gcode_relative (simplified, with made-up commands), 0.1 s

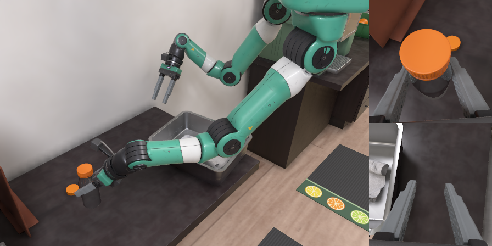R 422 -141 890, 33 53 -78, 85 -53 0, 42. L 591 313 852, 72 -18 -66, -25 -97 -1, 52. Base. Camera 271 957 1524, 4 -83 -56, -100 -5 0

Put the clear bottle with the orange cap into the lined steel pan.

T2 G91 G1 X-17.4 Y-15.9 Z6.9 A0.1 B0.2 C-3.5 S50.2
